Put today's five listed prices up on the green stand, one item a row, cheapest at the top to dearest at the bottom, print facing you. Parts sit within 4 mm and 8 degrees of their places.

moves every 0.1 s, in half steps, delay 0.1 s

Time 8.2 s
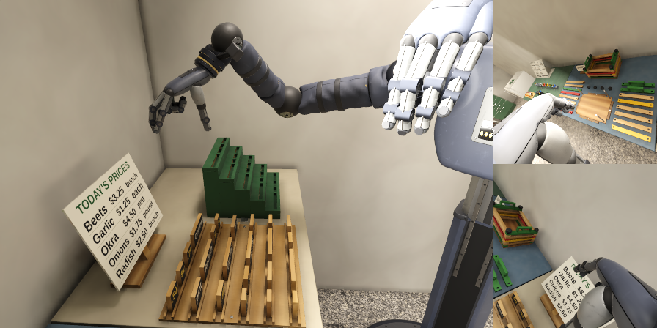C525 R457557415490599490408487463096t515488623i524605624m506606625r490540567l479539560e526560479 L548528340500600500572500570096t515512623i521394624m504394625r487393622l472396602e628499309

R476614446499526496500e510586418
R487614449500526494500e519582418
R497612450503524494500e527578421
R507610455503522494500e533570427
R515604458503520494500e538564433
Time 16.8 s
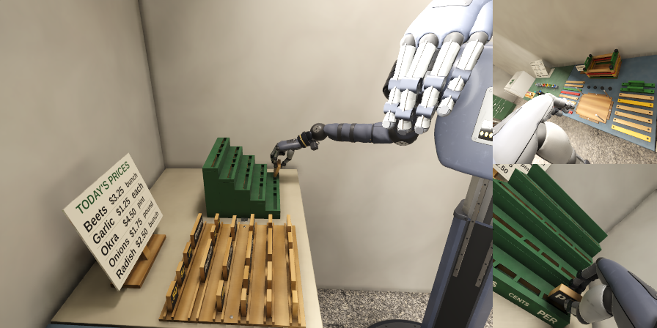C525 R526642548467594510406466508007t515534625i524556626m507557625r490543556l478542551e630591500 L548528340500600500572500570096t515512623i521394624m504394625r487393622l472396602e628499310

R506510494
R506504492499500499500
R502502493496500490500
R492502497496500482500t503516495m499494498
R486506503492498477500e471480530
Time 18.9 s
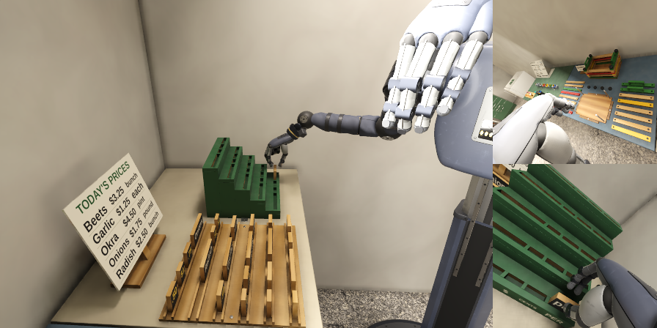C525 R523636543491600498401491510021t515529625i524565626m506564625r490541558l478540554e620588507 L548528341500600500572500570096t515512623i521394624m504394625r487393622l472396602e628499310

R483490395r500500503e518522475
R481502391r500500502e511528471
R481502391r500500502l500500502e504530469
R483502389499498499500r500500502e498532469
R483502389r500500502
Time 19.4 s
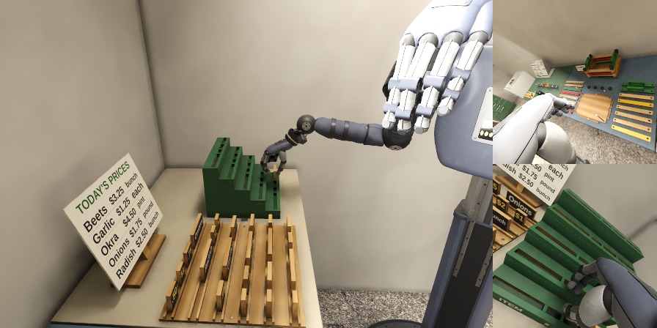C525 R518634514491600498401492510023t515528625i524566625m506566625r490541563l479539559e624594499 L548528340500600500572500570096t515512623i521394624m504394625r487393622l472396602e628499309

R481502391500498497500r500500502
R483502392r500500502
R483502392500500497500
R483502389500500497500e470528471
R481502391e465508501
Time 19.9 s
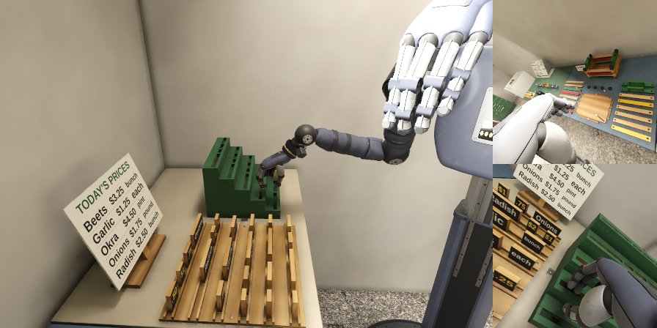C525 R513634485494600499401494509023t515528625i524566625m506566625r490540566l478539559e619604490 L548528340500600500572500570096t515512623i521394624m504394625r487393622l472396602e628499310

R483502392500498497500e456506509
R483504392502498496500e448522483
R480502392e443534458
R476502391500500497500
R474504392
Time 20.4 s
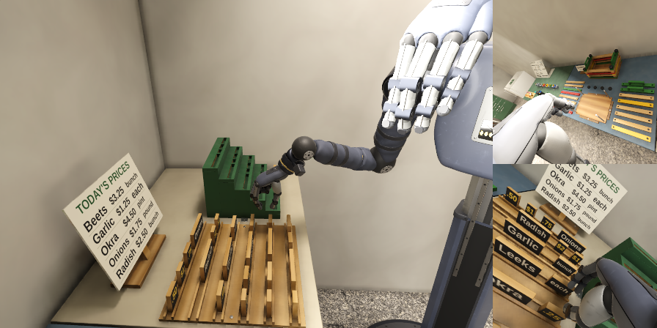C525 R508635456496600500400496508023t515528625i524566625m506566625r490540566l478539559e607610485 L548528341500600500572500570096t515512623i521394624m504394625r487393622l472396602e628499310

R470502393500498497500
R468502395500498497500
R464504396500500497500
R460504397500500497500
R456504399
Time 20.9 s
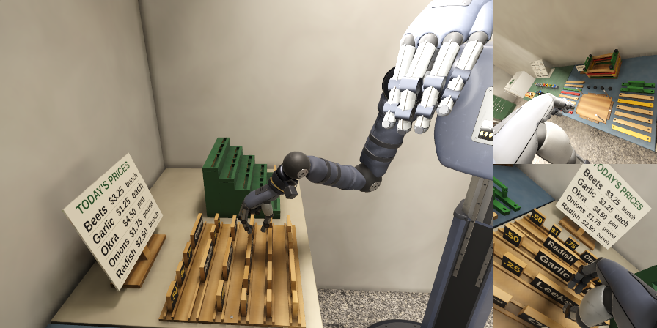C525 R499636427499600500400499508023t515528625i524566625m506566625r490540566l478539559e589617467 L548528341500600500572500570096t515512623i521394624m504394625r487393622l472396602e628499310

R453504401
R448504403499500499500
R447504404e437486428
R446506405
R447508410
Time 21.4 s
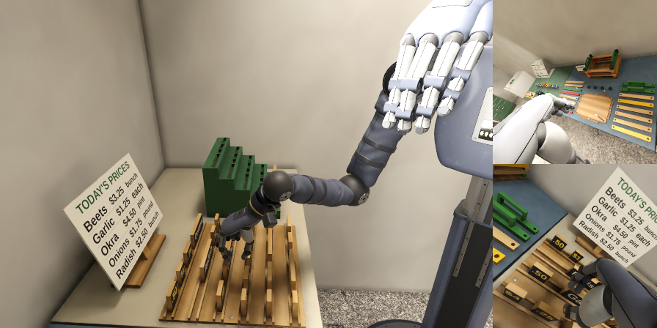C525 R485637400500600500400500508023t515528625i524566625m506566625r490540566l478539559e572617446 L548528340500600500572500570096t515512623i521394624m504394625r487393622l472396602e628499310

R458518427
R473526451e474484473
R488520476e485492495
hold
hold
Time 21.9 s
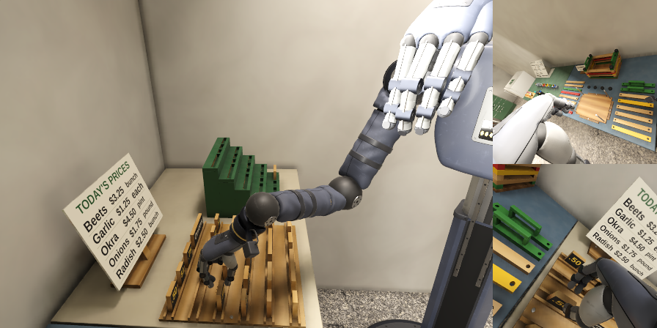C525 R476642386500600500400500508023t515528625i524566625m506566625r490540566l478539559e562612435 L548528340500600500572500570096t515512623i521394624m504394625r487393622l472396602e628499309

hold
R501524501
R500544503t500505500i500496500m500496500
R500544503t500506500i500495500m500495500
R501530501500500500500t500506500m500495500
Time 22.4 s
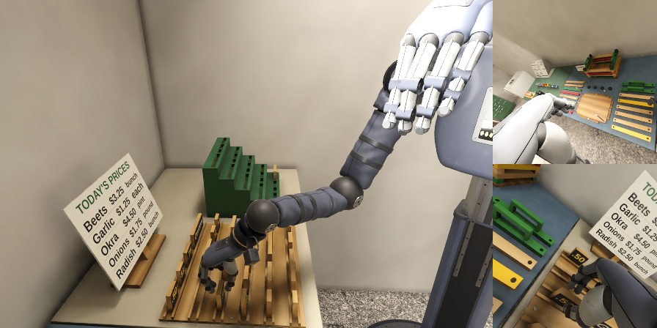C525 R476648387500600500400500508020t515530625i524564625m506564625r490540566l478539559e563612435 L548528340500600500572500570096t515512623i521394624m504394625r487393622l472396602e628499309

R503516500t500506500i500495500m500495500
Rt500505500i500495500m500495500
Rt500505500i500495500m500495500
Rt500504498i499499499m500499499
Rt501510497i499497499m500497498r500500499l500500499
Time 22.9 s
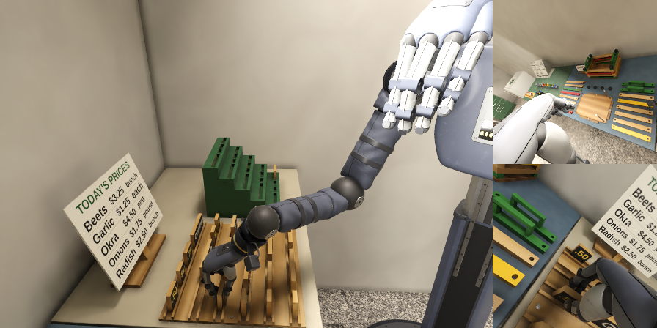C525 R477651387500600500400500508009t515534626i525558626m506558626r490540566l478539559e564613436 L548528340500600500572500570096t515512623i521394624m504394625r487393622l472396602e628499309

Rt501515495i498495498m500495497r500500497l501500497
R500494500t501516495i499493498m499493497
R500468500i499492497m499492496r500500497
R500440503i499492497r500500497l501500498
R512420519l500500498
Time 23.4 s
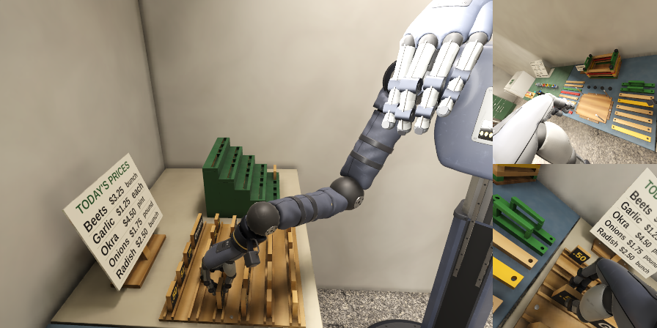C525 R477646387500600500400500508007t515537625i524559625m506559625r490540562l479539556e564613435 L548528340500600500572500570096t515512623i521394624m504394625r487393622l472396602e628499309

R526414539m500492497r500500497l500500498
R544432563r500500497l500500498
R556452582
R562464590r500501497l500501498
R560468592e541510574
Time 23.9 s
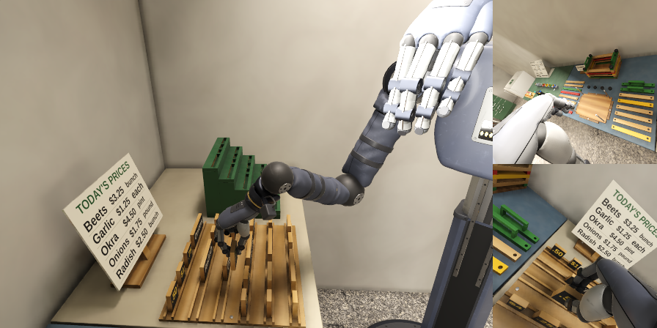C525 R487629401499600499400499508007t515536625i524559625m506559625r491540559l479539553e567615444 L548528340500600500572500570096t515512623i521394624m504394625r487393622l472396602e628499309

R559472593
R556476596r499501499l500501499
R549484600
R544488604
R540492606t502515495r500502499l500501499
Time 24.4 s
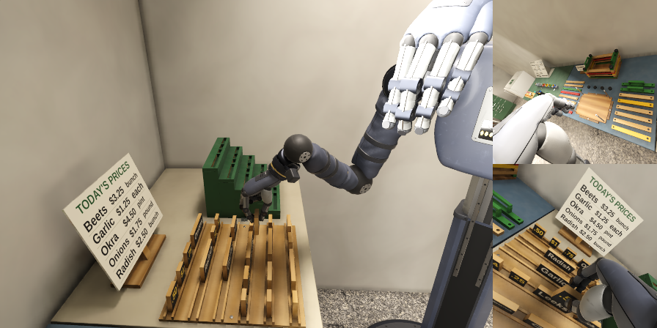C525 R501622427500600499400500508007t515536625i524559625m506559625r490542556l478541551e580617463 L548528340500600500572500570096t515512623i521394624m504394625r487393622l472396602e628499309

R537496606
R533502607
R529506608
R524510609501500501500
R522514609503500503500
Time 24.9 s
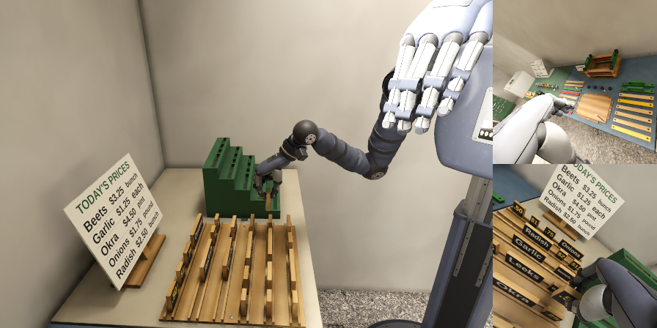C525 R511622456500600500400500508007t515536625i524559625m506559625r490543556l478542551e599613480 L548528340500600500572500570096t515512623i521394624m504394625r487393622l472396602e628499309

R522516609504500507500e577466543
R523516608507502513500e585450554
R523514608508502517500e588448543
R523514608508502520500e583456520
R523516608508502520500e575464506
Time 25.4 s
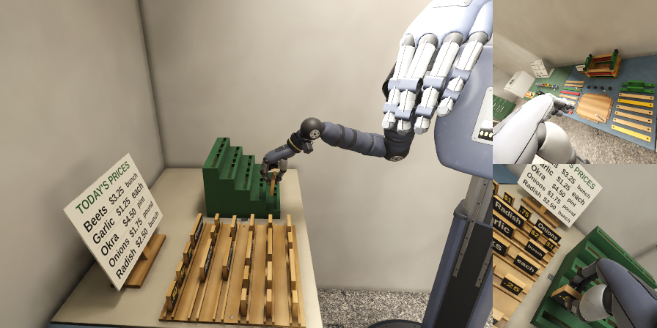C525 R516626486489599505401489508007t515536625i524559625m506559625r490543556l478542551e620602492 L548528340500600500572500570096t515512623i521394624m504394625r487393622l472396602e628499309

R523518605508502520500
R522516607507500521500e554470498
R522516607508500520500e542470504
R523518608508502517500
R522520604505502514500
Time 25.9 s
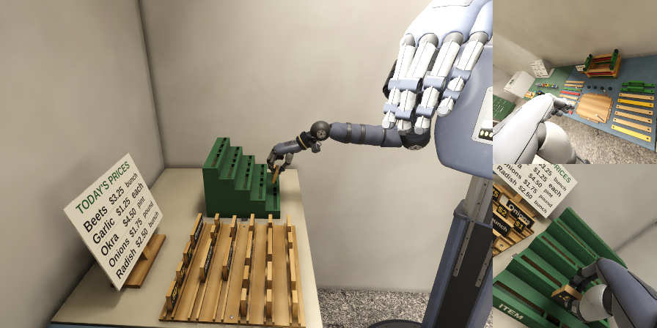C525 R522631515472595512405471507007t515536625i524559625m506559625r490543556l478542551e636593494 L548528340500600500572500570096t515512623i521394624m504394625r487393622l472396602e628499309

R517526584504502510500
R510530557
R504522527
hold
hold
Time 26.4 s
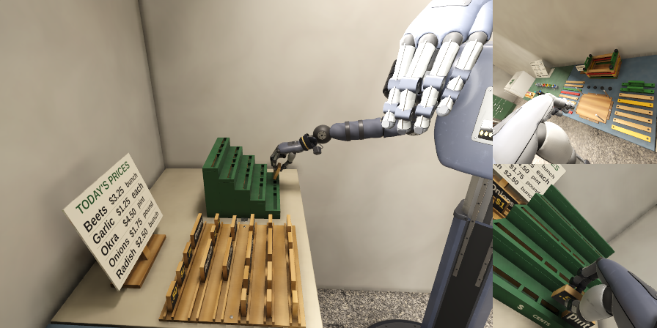C525 R525637531466593514407465507007t515536625i524559625m506559625r490543556l478542551e638582502 L548528341500600500572500570096t515512623i521394624m504394625r487393622l472396602e628499309

hold
hold
hold
R500522500503498500500
R501542501503496500500
R500538500
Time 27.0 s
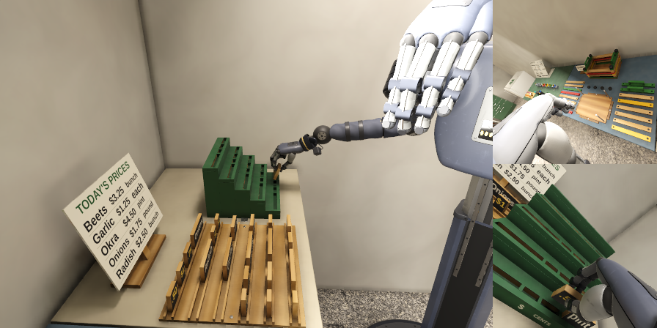C525 R525638531466593515407465507007t515536625i524559625m506559625r490543556l478542551e638583502 L548528340500600500572500570096t515512623i521394624m504394625r487393622l472396602e628499309

R501522499
R506510494
R509504492500500497500
R502502493499500490500
R492502497495498483500
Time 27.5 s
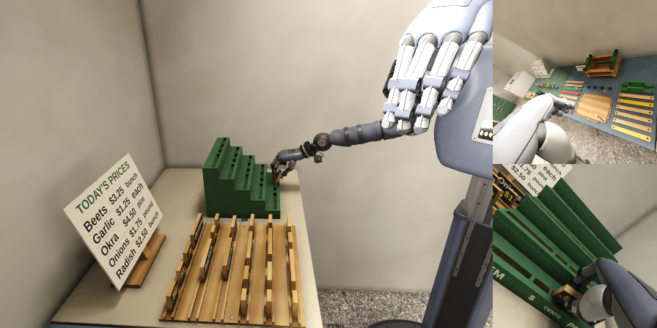C525 R526644530467593515406466505007t515536625i524559625m506558625r490543556l478542551e637583502 L548528340500600500572500570096t515512623i521394624m504394625r487393622l472396602e628499309

R486504503491498479500e467498520
R486508508486498477500e461502520
R486512511486498477500e457510516
R487512510486498480500e456512512
R493510504490498487500e472510505
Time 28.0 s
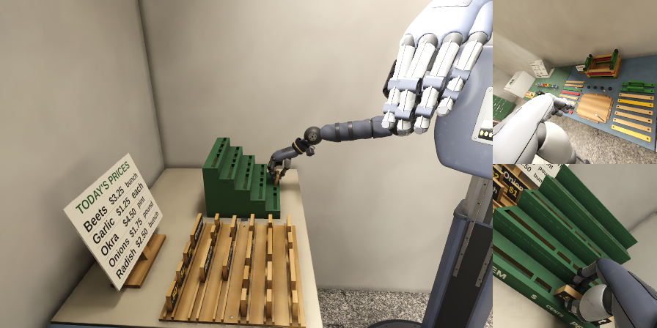C525 R524646531484599506401484506007t515536625i524558625m506558625r490543556l478542551e629584506 L548528341500600500572500570096t515512623i521394624m504394625r487393622l472396602e628499309

Re490504501
R500502500501500499500
hold
hold
Rt501511496i499495498m499494497
